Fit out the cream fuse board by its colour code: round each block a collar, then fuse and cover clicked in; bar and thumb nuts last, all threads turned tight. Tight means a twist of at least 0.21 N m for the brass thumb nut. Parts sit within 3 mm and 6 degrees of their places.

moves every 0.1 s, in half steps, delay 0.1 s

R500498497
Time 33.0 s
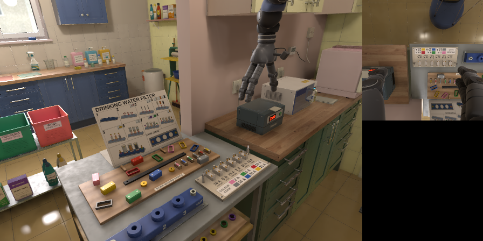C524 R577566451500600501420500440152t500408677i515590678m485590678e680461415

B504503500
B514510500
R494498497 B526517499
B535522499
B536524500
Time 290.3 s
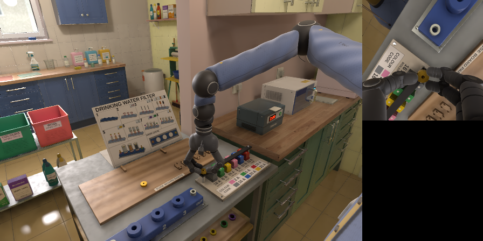C524 R520638425500600500407500536015t500479658i515517661m485517660e616519459

R497500497500560500500i500491494m500493496
hold
Re500498500
hold
hold
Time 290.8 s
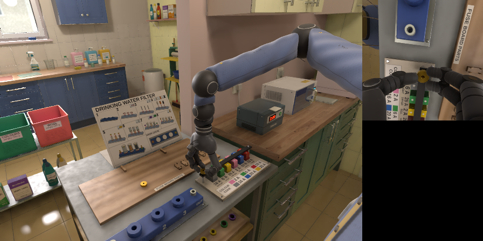C524 R520639425500600500431500573015t500479658i515517660m485517660e616521460

Rt500508496i500492495m500494497e501496499
R500500497501496501500t500503499i500497498m500498499e497484494
R500500497501488501500t500499500i500501500m500501500e498474493
R500498497500472500500t500498500i500502500m500502500
R500498497500442500500t500496500i500504500m500504500e499486496
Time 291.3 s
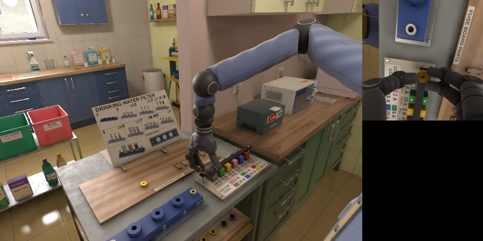C524 R520639425500600500429500570015t500479658i515517660m485517660e615517459

R500498497500416500500t500496500i500504500m500504500
R500498497500406500500t500497500e500488497
R500498497500404500500t500499500i500503500m500502500
R500496497500402500500t500501500e499488496
R501498499500402500500i500501500
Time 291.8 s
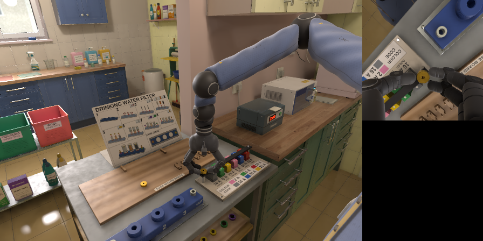C524 R520639425500600500400500505024t500475658i515522660m485521660e614513457

R499498499500404500500e499488496
R499498499500406500500
R499496499500408500500
R500496497500410500500e503508503
R500498497500408500500
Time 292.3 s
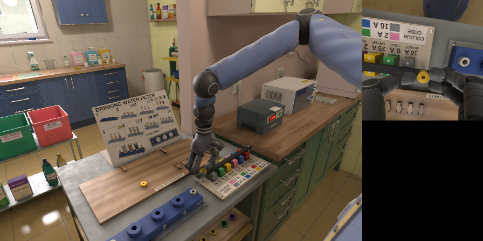C524 R520639425500600500434500425024t500476658i515523660m485522660e614510456

R500498497500404500500
R499498499500402500500e494488494
R497498497500404500500
R497496497500404500500e494486494
R500498497500402500500
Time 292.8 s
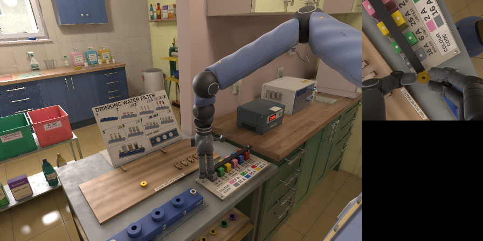C524 R520639425500600500517500401024t500476658i515523660m485522660e613508456

R500498497500402500500e494486494
R499498496500404500500
R499496496500404500500
R499496496500404500500e499486496
R500498497500402500500
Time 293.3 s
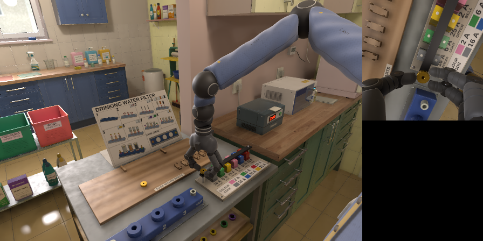C524 R520639425500600500588500453024t500476658i515523660m485522660e611504454

R500498497500402500500e497484494
R500498497500404500500
R500496497500404500500e497486494
R501498496500402500500
R500496494500404500500e496484493
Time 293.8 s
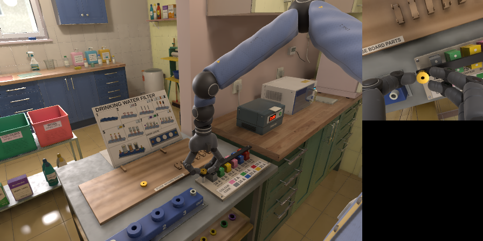C524 R520639425500600500591500541024t500476658i515523660m485522660e609499452

R501498496500404500500
R500498497499402499500e493484493
R500498497499402499500
R500496497500404500500
R500496497499404501500e498484493
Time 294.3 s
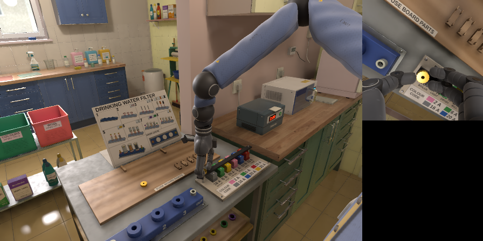C524 R520639425500600500523500597024t500476658i515523660m485522660e606493450

R501498499500428500500
R500498497500468500500
hold
hold
Rt500501500i500499499
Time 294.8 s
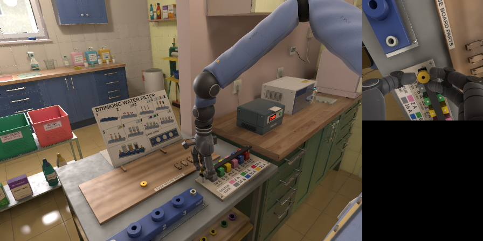C524 R520639424500600500473500596024t500476658i515523660m485522660e606491448

R499496499t500505500i500495499m500495500e507514507
R499496499500502500500i500495500e516522512
R500496500500506500500t500499500e514528514
R499498501500514500500i500496500m500495500e510528513
R499498501500536500500i500495500m500495500
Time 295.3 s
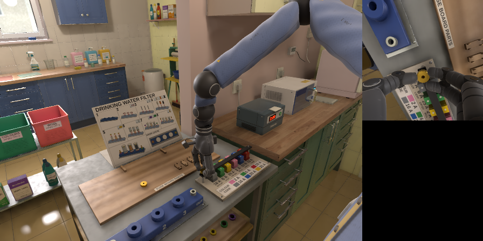C524 R520639425500600500475500597018t500478659i515518660m485518660e608494450

R499498499500558500500i500495500
R500498497501578499500t500501500i500495500m500495500
R501498496501590499500t500503500i500500499m500499500
R500500494503596500500t500507498i500497498m500496498e506520508
R500500494501598501500t500511495i500494496m500493495
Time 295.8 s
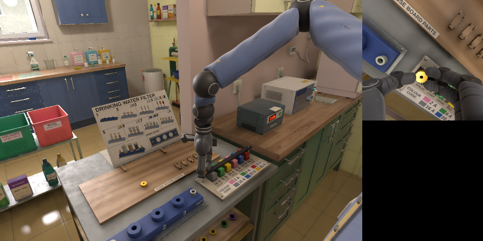C524 R520639425500600500532500595016t500476659i515514660m485514661e610499453

R500500494500598500500t500512494i500492495m500490494e509520508
R500500497500596500500i500491495
R500500497501598499500t500511495
R500500497500598500500e507520507
R499500496500598500500
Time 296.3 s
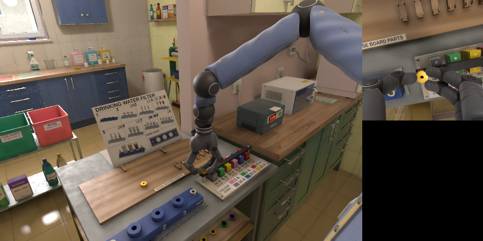C524 R521639425500600500595500532015t500477658i515515660m485515661e612504454

R499500496500598500500
R499500496501598499500e509518508
R499500496501598499500
R499500496501598499500
R500500497501596501500e509520505
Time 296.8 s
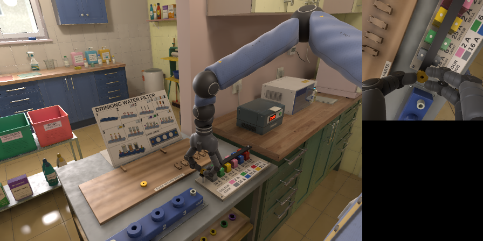C524 R520639425500600500583500444015t500478658i515515660m485515661e613508456

R499500499501594501500
R499500499500592500500e501508501
R499500499500592500500e499498499
R499500499500594500500
R499500499500598500500e504514504
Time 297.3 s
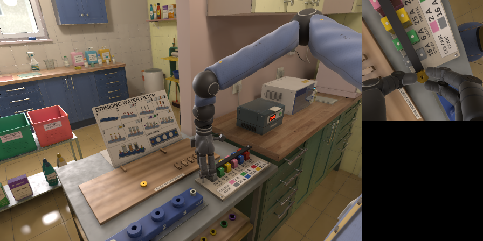C524 R520639425500600500510500400015t500478658i515515660m485515661e613510456

R499500499501598499500
R499500499501598499500
R499500499500598500500e506520506
R499500499500598500500
R500500497500598500500e504520504
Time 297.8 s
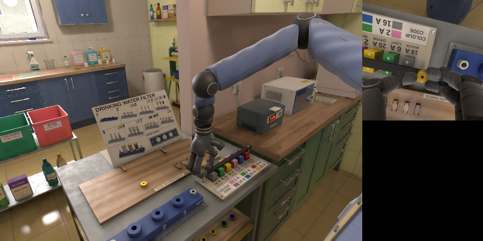C524 R520639425500600500427500432015t500478658i515515660m485515661e614514458

R500500497500598500500
R500500497501598499500e506516506
R500500497501598499500
R500500497501598499500e504514504
R500500497500598500500
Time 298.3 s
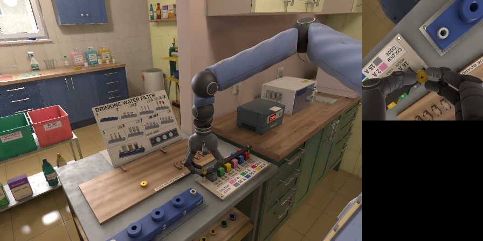C524 R520639425500600500401500517015t500478659i515515660m485515661e615517459

R500500497500592500500
R500500497500560500500e506512503
R500500497500524500500
hold
hold
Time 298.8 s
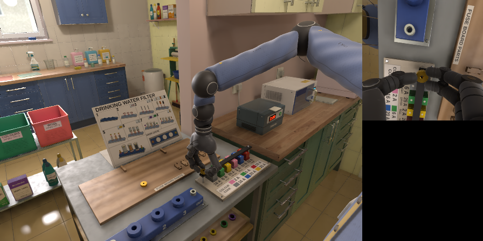C524 R520639425500600500431500572015t500478659i515515660m485515661e616520459

R501500496t500508496i500493496m500491494e497494497
R501500496501496499500t500503499i500497499m500496498e496482496
R503500494501486499500t500499500i500501500m500501500e497472494
R503500494500470500500t500498500i500502500m500502500
R503500494500442500500t500496500i500503500m500503500e500486497
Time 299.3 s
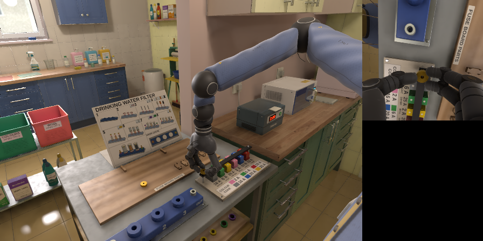C524 R520639425500600500429500570015t500478658i515516660m485516661e615516458

R501500496500416500500t500495500i500504500m500504500
R500498497500404500500t500498500i500503500m500504500e499486496
R500498497500402500500i500503500m500504500
R500496497500404500500i500501500e499488496
R499496499500406500500i500502500m500502500
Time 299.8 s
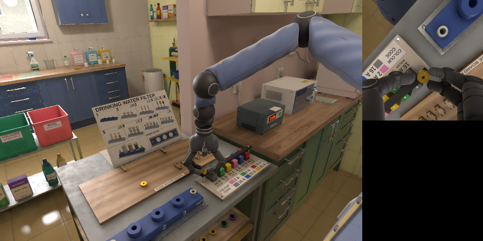C524 R521639425500600500400500504025t500474658i515521661m485521661e614512457

R499498499500410500500t500501500e501506501
R499498499500410500500t500502500
R499498499500406500500
R500496497500402500500e499488496
R500498497500402500500
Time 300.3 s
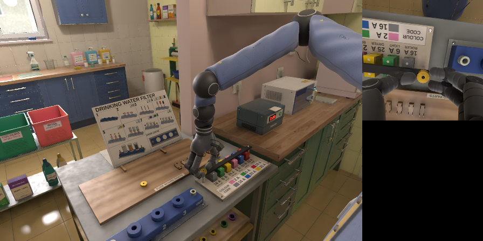C524 R520639425499600500433500426025t500475658i515523661m485522661e614510457

R499496499500404500500
R499498499500404500500e494486494
R500498497500402500500
R499496496500402500500
R497496497500404500500e494486494
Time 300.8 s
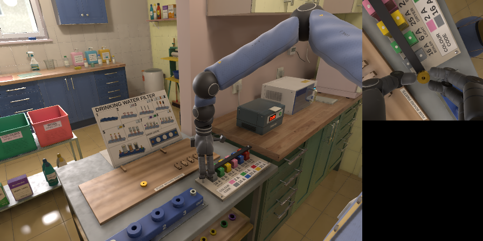C524 R520639425500600500518500402024t500476658i515523661m485522661e612506455

R499498499500404500500
R500498497500404500500
R499498496500402500500e494486494
R499496496500402500500
R499496496500404500500e497482494
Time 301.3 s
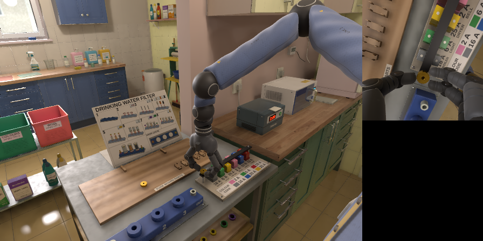C524 R520639425500600500589500454024t500476658i515523661m485522661e610502453

R501498496500404500500
R501498496500402500500
R500496497500404500500e496484493
R500496497500404500500
R500496497500402500500e496484493
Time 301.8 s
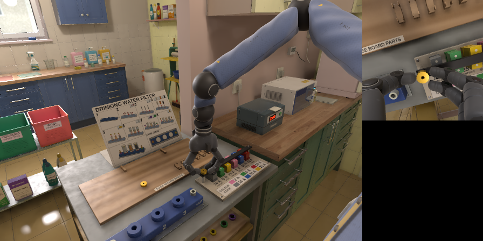C524 R520639425500600500591500541024t500476658i515523661m485522661e608497451

R501498496500404500500
R500498497500404500500e496484493
R500498497500402500500
R500496497500402500500e494484492
R500496497499404499500
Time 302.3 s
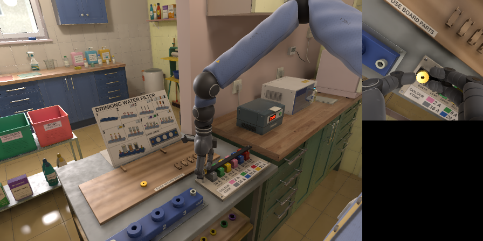C524 R520639425500600500523500597024t500476658i515523661m485522661e606491449

R501496499500430500500
R501498499500468500500
R500498497
hold
hold
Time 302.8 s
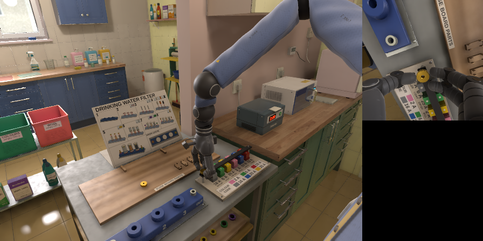C524 R520639425500600500472500596024t500476658i515523661m485522661e605489447

hold
Rt500505500i500494499m500494499
R499498499500502500500e512520511
R500498500500506500500e517530517
R500498503500516500500t500498500i500495500m500495500e517530517
R499498501500536500500i500500501m500495500
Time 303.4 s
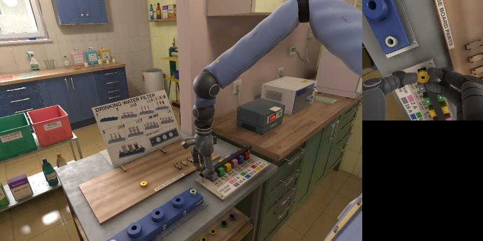C524 R520639425500600500474500597016t500479659i515518660m485517660e606492449

R499500499500556500500i500501500e519544521
R500498497501572499500m500495500e523556525
R500498497501582499500t500505498i500496498m500497498
R499498496501588501500t500510496i500492497m500495497
R499498496501594501500t500513494i500490496m500492495e511520508
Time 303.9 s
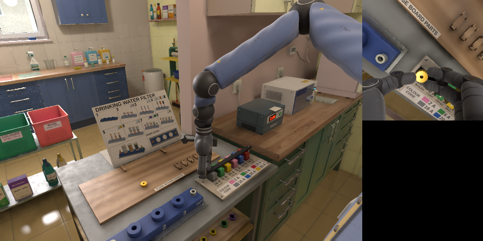C524 R521639425500600500528500596017t500476659i515517660m485514661e610501453

R500498497501598499500
R500500497501598499500t500513494i500490495m500490494
R499500499500598500500t500512494e507522507
R499500499500598500500
R499500499500598500500
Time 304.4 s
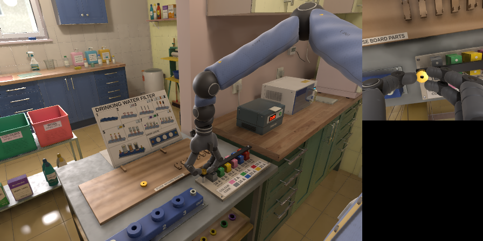C524 R521639425500600500593500538016t500477659i515516660m485515661e612506455

R499500499500598500500e506520506
R499500499501598499500
R499500499501598499500
R499500499501594501500e509518505
R500500497501592501500e503500500
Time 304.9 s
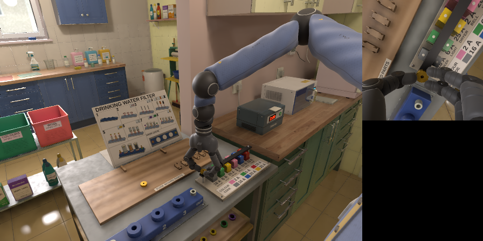C524 R520639425500600500586500450016t500477659i515517660m485515661e613511457

R500500497500592500500e503498500
R499500499500596500500
R500500497500598500500e504518504
R500500497500598500500
R500500497500598500500
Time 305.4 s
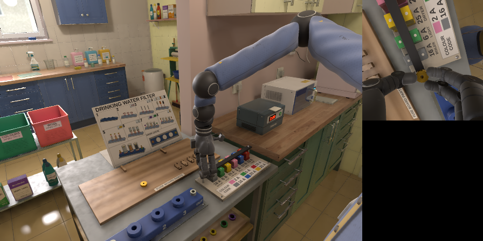C524 R520639425500600500516500401016t500477659i515517660m485515661e614512457

R500500497500598500500e504518504
R500500497501598499500
R500500497501598499500
R500500497500598500500e509518505
R500500497500598500500
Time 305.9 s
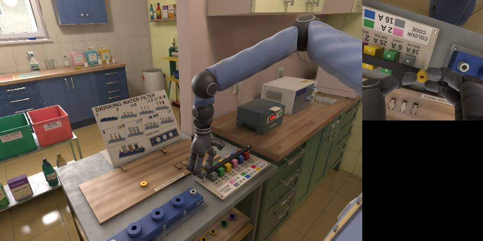C524 R520639425500600500431500427016t500477659i515516660m485515661e614516458

R500500497500598500500e507516504
R500500497500598500500
R500500497503598500500
R500500497501596499500e504516504
R500500497500598500500
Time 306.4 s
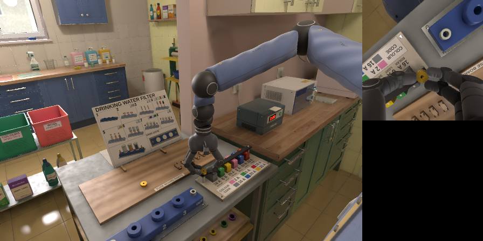C524 R520639425500600500401500511016t500477659i515517660m485515661e615520459

R500500497500598500500e506514503
R500500494500572500500
R499500496500532500500
hold
hold
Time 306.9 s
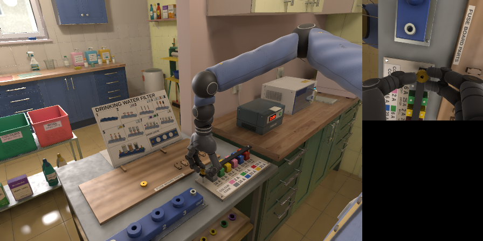C524 R520639425500600499430500572016t500477659i515516660m485515661e616522460

R500500494t500508497i500493497m500492496e499494499
R500500494501496499500t500502499i500498499m500498499e497482497
R501500493501486499500t500499500i500501500m500501500e494472494
R501500493500472500500t500497500i500502500m500503500
R501500493500442500500t500496500i500503500m500504500e500488497
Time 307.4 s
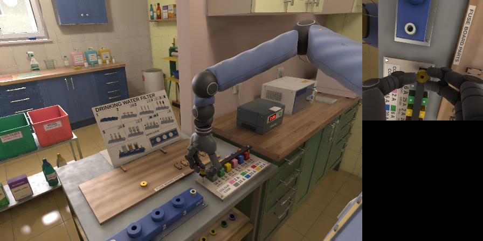C524 R520639425500600500428500569017t500477659i515517660m485515661e615518459

R501498496500416500500t500496500i500504500m500504500
R501496499500404500500t500499500e501486496
R500498500500402500500
R499498499500402500500e500488497
R499496499500404500500t500501500i500501500m500503500
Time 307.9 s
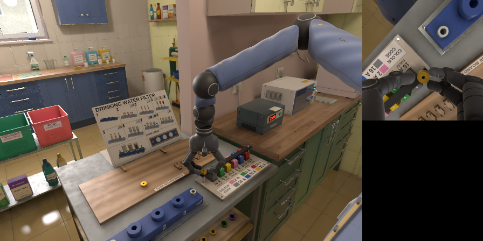C524 R521640425500600500400500503025t500474659i515521660m485520661e615514458

R500496497500404500500t500501500m500503499e499488496
R500498497500406500500t500502500m500502499
R497498497500408500500
R499498499500410500500
R500498497500408500500
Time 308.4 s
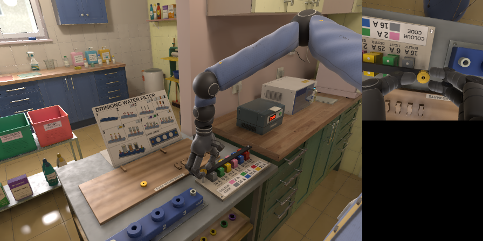C524 R520639425500600500435500424024t500475659i515522660m485523660e614511457

R500498497500404500500
R500496497500404500500
R497496497500404500500e496488496
R497496497500404500500
R497498497500402500500
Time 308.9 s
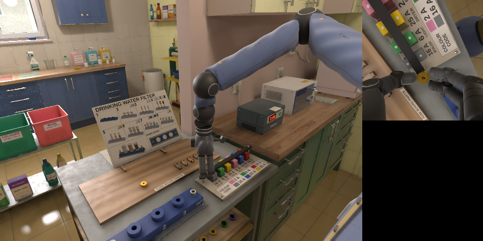C524 R520640425500600500517500402024t500476659i515522660m485523660e613508456

R500498497500402500500e496488496
R500498497500404500500
R499496496500404500500e494484494
R500498497500404500500
R500496497500404500500e497486494
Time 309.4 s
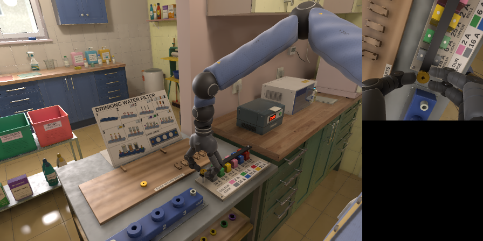C524 R520640425500600500589500454024t500476659i515522660m485523660e611504454

R500498497500404500500
R499496496500404500500e497484494
R501496496500404500500
R501498496500404500500e497486494
R500498497500402500500
